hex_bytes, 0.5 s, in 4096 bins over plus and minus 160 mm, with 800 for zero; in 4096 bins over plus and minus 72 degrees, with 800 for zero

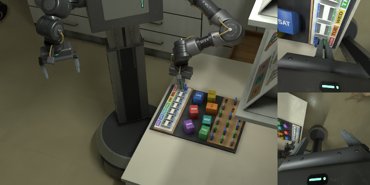R -368 1085 1187, 0 100 0, -98 0 -22, 110. L 108 1546 1549, 0 100 0, -92 0 39, 7. Base. Camera 1606, -5 71 70, 100 7 0

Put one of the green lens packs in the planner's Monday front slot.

8008008008008008000008038027F3800800800CC0800800800
